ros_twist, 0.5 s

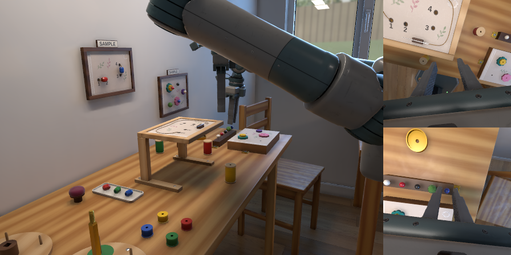R 741 -173 73, 10 3 -99, 28 -96 0, 26. L 524 159 213, 0 0 -100, 63 -77 0, 51. Base. Camera -62 858 380, 70 -67 -25, -70 -72 -3

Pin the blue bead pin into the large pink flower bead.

right_twist: {linear: {x: 0.001, y: -0.001, z: -0.035}, angular: {x: 0.00, y: 0.00, z: 0.00}}
right_gripper: {position: 0.026}
left_twist: {linear: {x: 0.000, y: 0.000, z: 0.000}, angular: {x: 0.00, y: 0.00, z: 0.00}}
left_gripper: {position: 0.051}
cmd_vel: {linear: {x: 0.000, y: 0.000}, angular: {z: 0.000}}
